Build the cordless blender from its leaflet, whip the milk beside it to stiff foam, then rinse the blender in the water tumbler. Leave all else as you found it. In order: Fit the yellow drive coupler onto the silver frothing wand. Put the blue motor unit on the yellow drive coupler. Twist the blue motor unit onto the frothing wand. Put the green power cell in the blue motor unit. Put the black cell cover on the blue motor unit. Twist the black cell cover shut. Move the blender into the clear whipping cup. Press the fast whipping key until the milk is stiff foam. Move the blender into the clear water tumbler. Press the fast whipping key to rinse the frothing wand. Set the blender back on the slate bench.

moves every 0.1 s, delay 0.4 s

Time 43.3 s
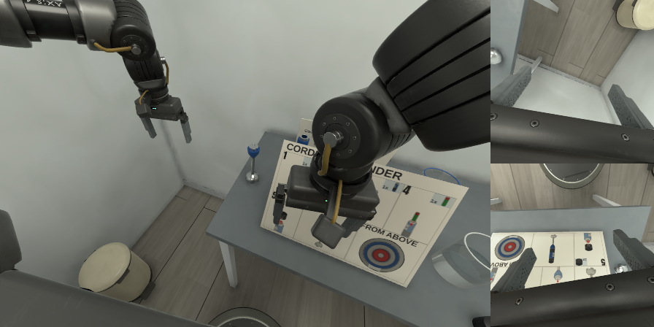C545 R530581295500600500402500521110e591497298 L442588371500600500402500521110e401505327 E512545

hold
E490500
E466499
E433498
E400498
E376497
E367497
E374497
E398498
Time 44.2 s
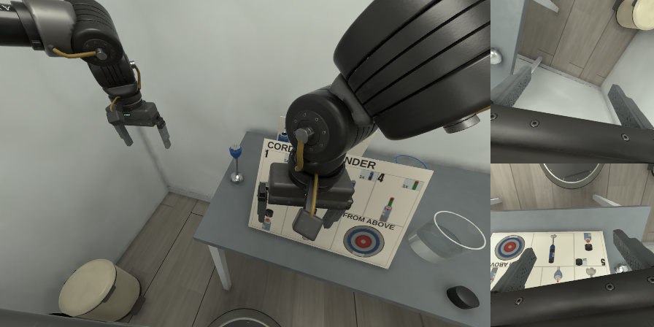C545 R520581299500600500400500505110e579497311 L421589360500600500400500505110e387505309 E503545

E433499
hold
hold
hold
hold
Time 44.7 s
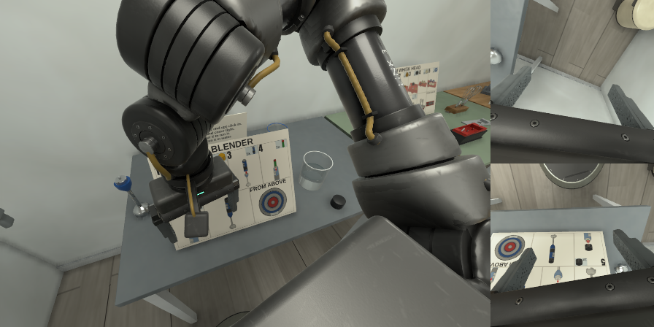C544 R478581298500600500417500445110e519497344 L362589289500600500416500445110e365505228 E466544

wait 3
R500497500 L500497500
R500492500e500492500 L500492500e500492500
R500485500e499484500 L500484500e500484500
R501478500e500478500 L501477500e500477500
R501473499e502475499 L501473499e501476500
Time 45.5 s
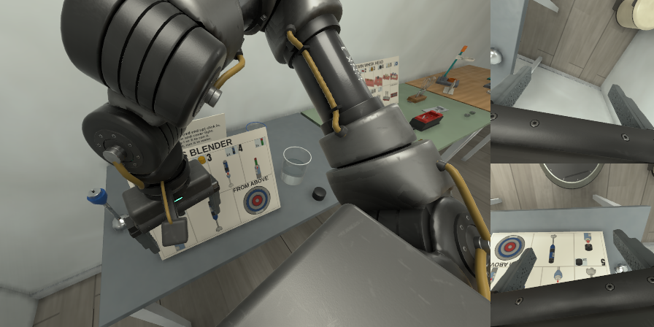C544 R473581296500600500421500439110e510497345 L358589278500600500421500439110e366505218 E462544

R501472500e503475499 L501473500e501475500
R500475500e501476500 L500475500e500477500
R500477500e500477500 L500477500e500477500
R499477500e500477500 L500477500e500477500
R500477500e500478500 L500477500e500477500
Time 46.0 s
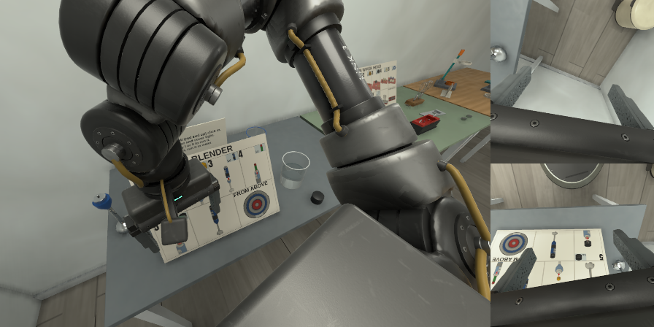C544 R473580296500600500421500439110e511496344 L358588278500600500421500439110e366504217 E462544

R500478500e500478500 L500478499e500478500
R501479500e500479500 L500479500e500479500
R500480500e499479500 L500480500e500479500
R500479500e499479500 L500479500e500479500
R500479500e499479500 L500479500e500479500
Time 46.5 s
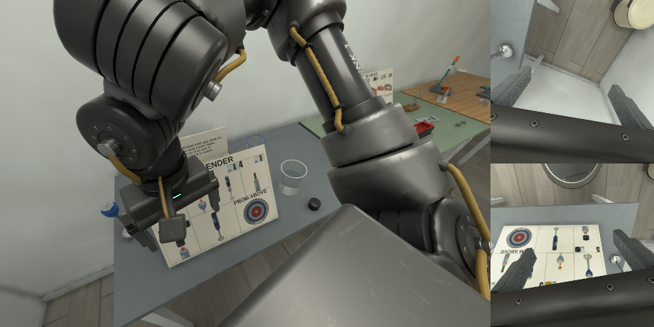C544 R473579296500600500421500439110e511496344 L358587278500600500421500439110e366504217 E462544

R500480500e499479500 L501480500e499479500
R501483500e497481501 L501483500e498480501
R501490500e497487501 L500489500e498487500
L500496500
hold
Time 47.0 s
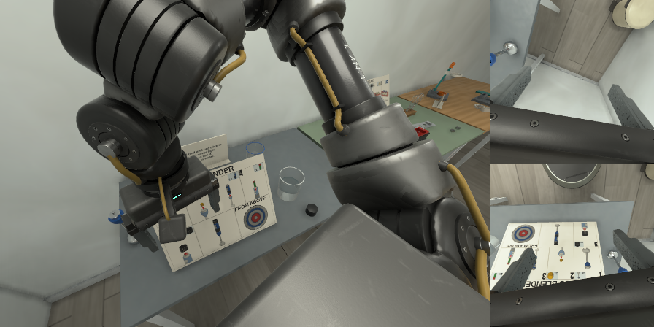C544 R473579296500600500421500439110e511496344 L358587278500600500421500439110e366504217 E462544

R499499500
hold
hold
hold
B500500497
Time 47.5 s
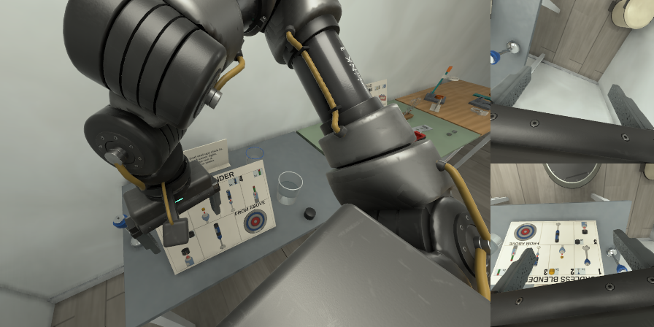C544 R473582296500600500421500439110e510497345 L358589278500600500421500439110e366505218 E462544

B500500491
B500500483
B500500476
R502500501 B500500469
L501499502 B500500462
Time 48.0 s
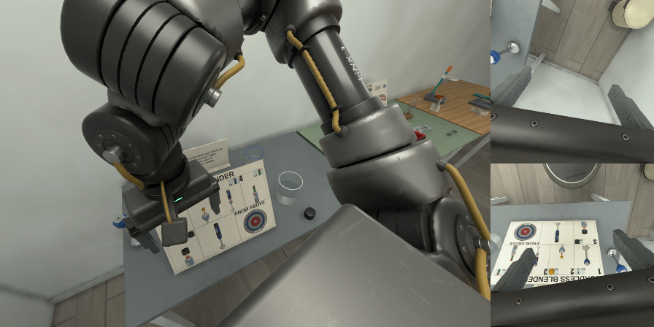C544 R473581296500600500421500439110e510497345 L358589278500600500421500439110e366505218 E462544

B500500456
L501500501 B500500450
B500500444
B500500438
B500500434
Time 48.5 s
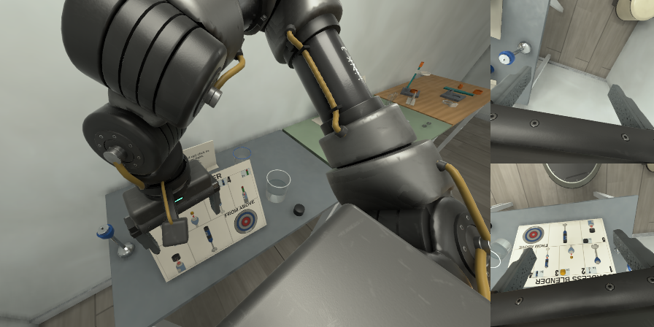C544 R473581296500600500421500439110e510497345 L358589278500600500421500439110e366505218 E462544

R502500501 L501499501 B500500430
B500500426
B500500420
B500500418
B500500416
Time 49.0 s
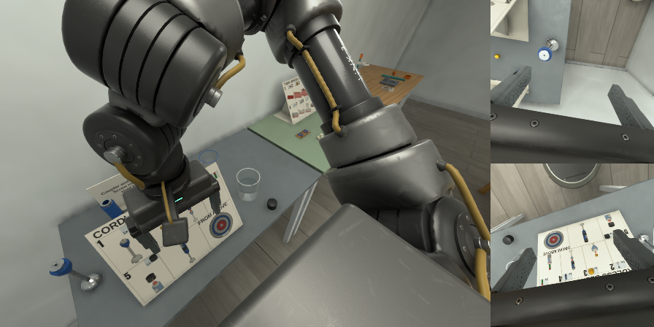C544 R473581296500600500421500439110e510497345 L359589278500600500421500439110e366505218 E462544

L501500500 B500500414
B500500412
L501499500 B500500411
B500500413
L501499500 B500500412
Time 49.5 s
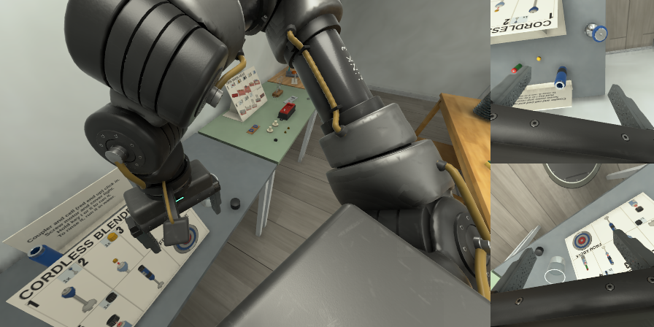C544 R474581296500600500421500439110e510497345 L358589278500600500421500439110e366505218 E462544

B500500414
B500500415
B500500418
B500500421
B500500425
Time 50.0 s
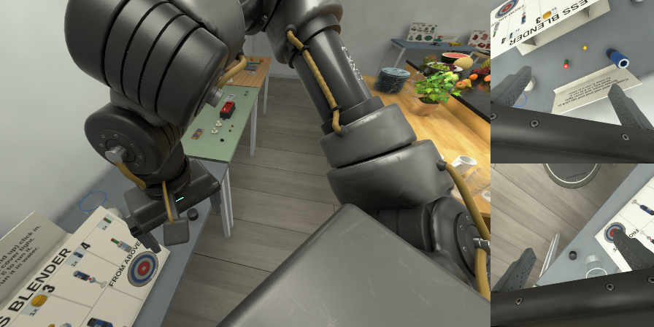C544 R474581296500600500421500439110e510497345 L359589278500600500421500439110e366505218 E462544

B500500429
B500500435
L500500498 B500500438
B500500444
B500500449
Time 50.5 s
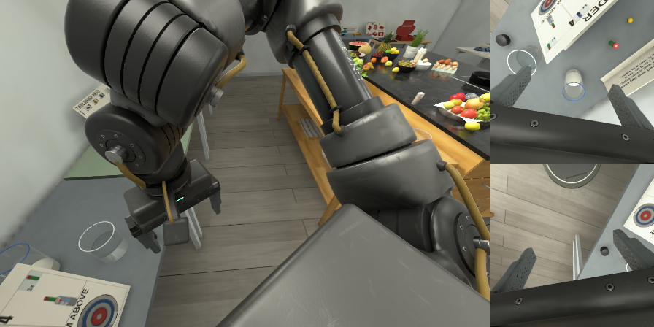C544 R474581296500600500421500439110e510497345 L359589278500600500421500439110e366505218 E462544

B500500457
B500500462
R499499499 L499500498 B500500470
B500500477
B500500484
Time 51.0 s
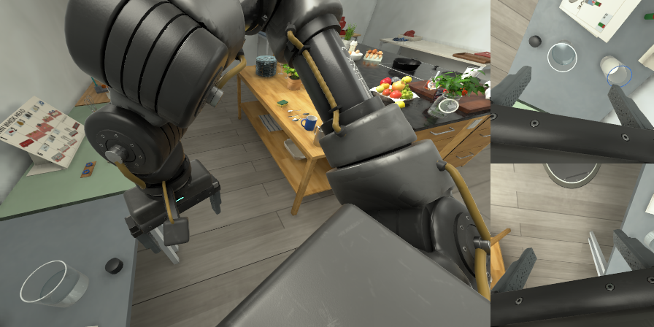C544 R474581296500600500421500439110e510497345 L359589278500600500421500439110e366505218 E462544

L499500498 B500500490
B502500497
B508500500
B517500501
R498501502 B526500500
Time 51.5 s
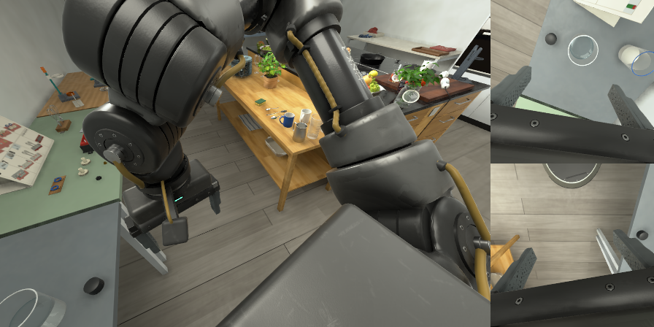C544 R473581296500600500421500439110e510497345 L358589278500600500421500439110e366505218 E462544

B535500500
B544500500
B552500500
B558500500
B564500500
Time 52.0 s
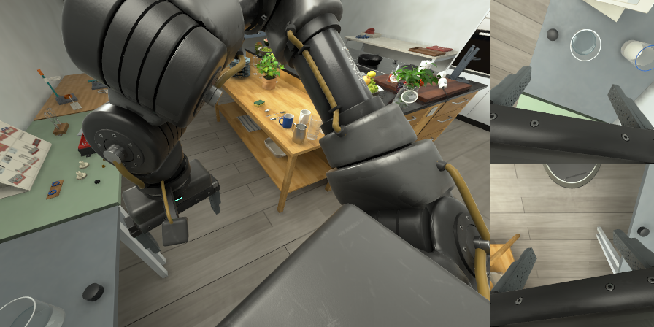C544 R473581296500600501421500439110e509497346 L358588278500600500421500439110e365505219 E462544

B566500500
B570500500
B569500499
L500500501 B569500499
B567500499
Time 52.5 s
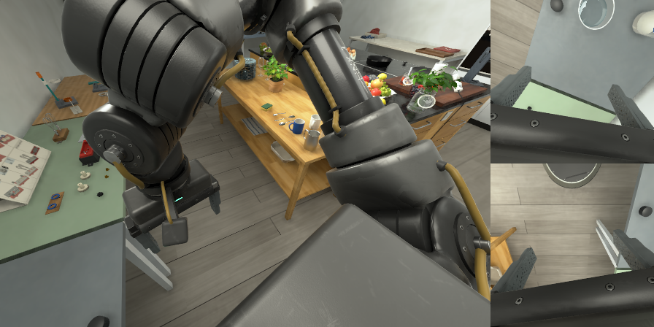C544 R473581296500600500421500439110e510497345 L358589278500600500421500439110e365505218 E462544

B564500500
B560500500
B554500500
B548500500
B539500500
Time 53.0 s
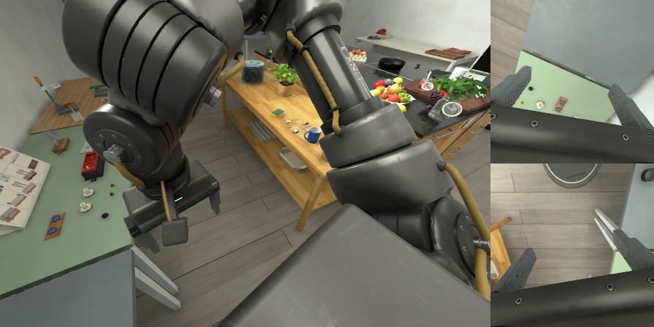C544 R473581296500600500421500439110e510497344 L358589278500600500421500439110e366505217 E462544

B531500500
B520500499
B511500500
B504500502
B500500508
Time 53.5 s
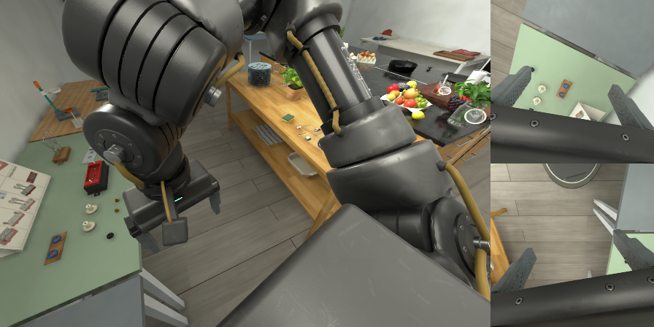C544 R473581296500600500421500439110e511497344 L359589278500600500421500439110e366505217 E462544

B499500517
B500500527
L498501499 B500500536
R497500500 B500500543
B500500551
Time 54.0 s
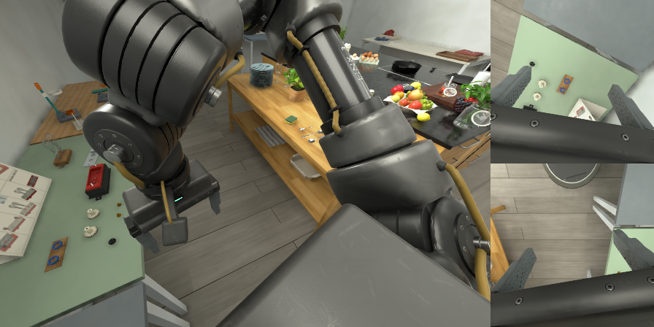C544 R473581296500600500421500439110e510497345 L358589278500600500421500439110e365505217 E462544

L500499498 B500500558
R501500498 B500500565
B500500571
L500500499 B500500575
B500500580
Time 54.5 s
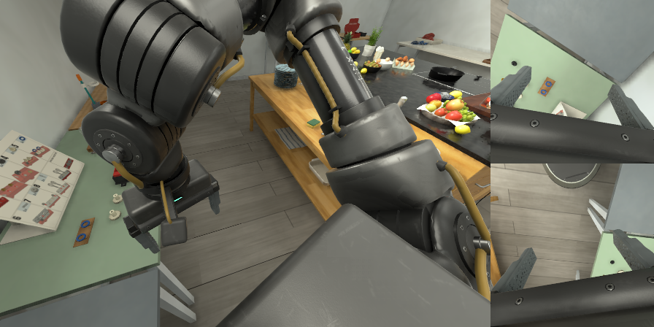C544 R473581296500600500421500439110e510497344 L358589277500600500421500439110e366505217 E462544

L500500499 B500500582
B500500585
B500500585
L501499499 B500500586
B500500584
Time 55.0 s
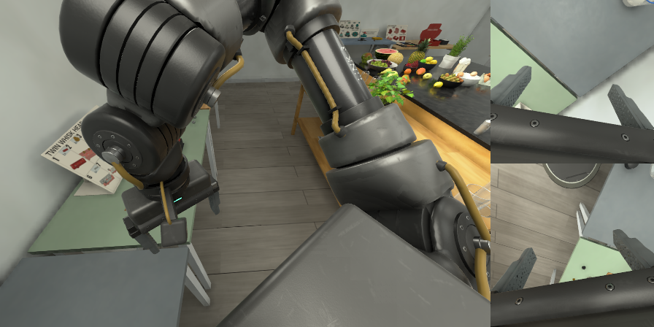C544 R473581296500600500421500439110e510497344 L358589277500600500421500439110e366505217 E462544

B500500581
B500500580
B500500575
B500500571
B500500564
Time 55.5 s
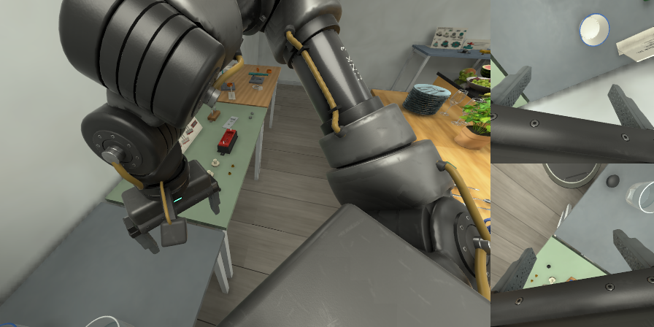C544 R473581296500600500421500439110e510497345 L358589277500600500421500439110e366505217 E462544

B500500558
B500500551
B500500544
L501500501 B500500534
L501500502 B500500526
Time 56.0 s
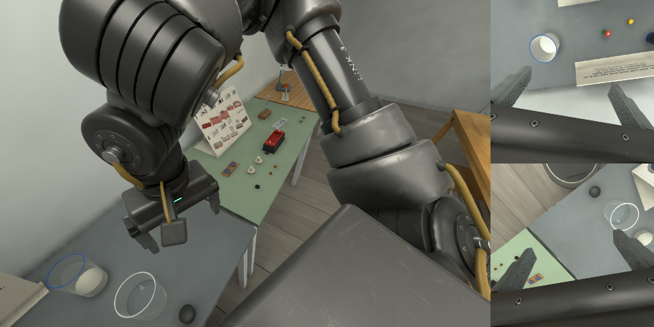C544 R473581296500600500421500439110e510497345 L358589277500600500421500439110e366505217 E462544

B500500517
R502500501 L502499502 B500500509
hold
hold
L500500501
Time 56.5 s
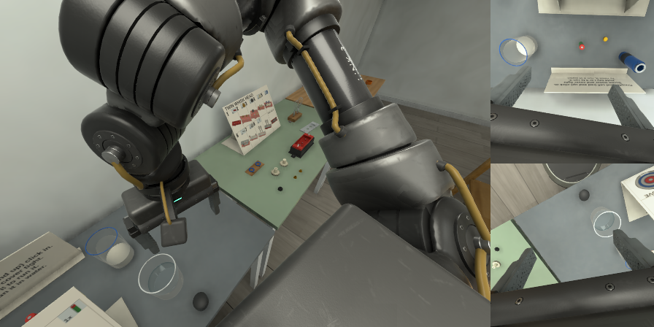C544 R473581296500600500421500439110e510497345 L358589277500600500421500439110e366505217 E462544

hold
hold
L500500499
hold
hold
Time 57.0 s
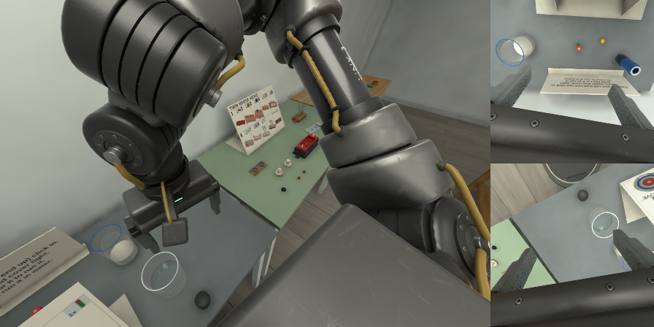C544 R473581296500600500421500439110e510497345 L358589278500600500421500439110e365505217 E462544

E501500
E512501
E537503
E571507
E605510
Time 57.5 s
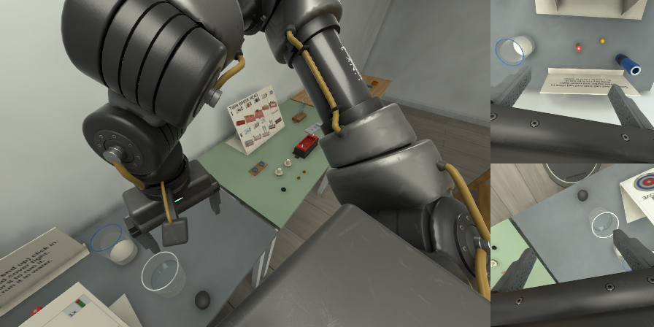C544 R473581296500600500421500439110e510497345 L358589278500600500421500439110e366505218 E462544

E630513
E642514
E641514
E627513
E600510
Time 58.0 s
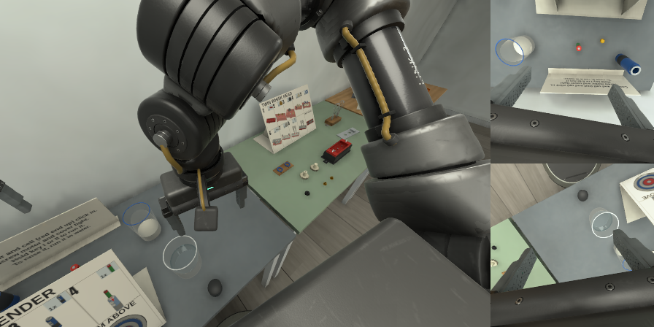C546 R488581301500600500409500459110e535497340 L372588310500600500409500459110e365505250 E475545

E564507
hold
hold
hold
hold
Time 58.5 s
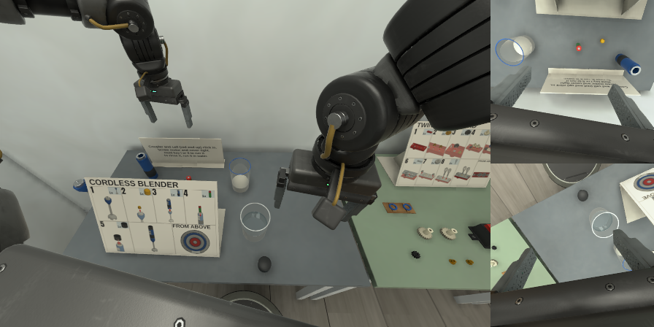C550 R533580294500600500404500527110e594496293 L450587375500600500404500527110e406504333 E515549

hold
hold
R502507508504509504465 L497509505500502500460
R505515518507519509500 L494520512500504500460
R508525529510530516500 L489534518500507500460
R511531536511537522500 L487543522500509500460
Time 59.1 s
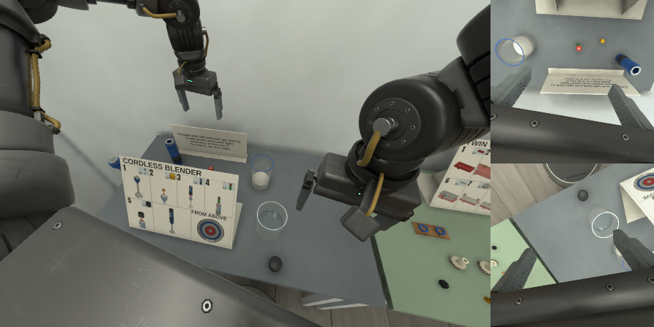C550 R540580290500600500407500538110e600495282 L466587380500600500407500538110e418504344 E522550

R512535540511541527500 L483551521500511500460e493536515
R512536541509542531500 L480555518500511500465e490543515
R511536540506541534500 L477557513501512500500e487545512
R511535540503539536500 L476558510501512500500e485546509
R512536540500537538500 L476558506501512500500e484546506
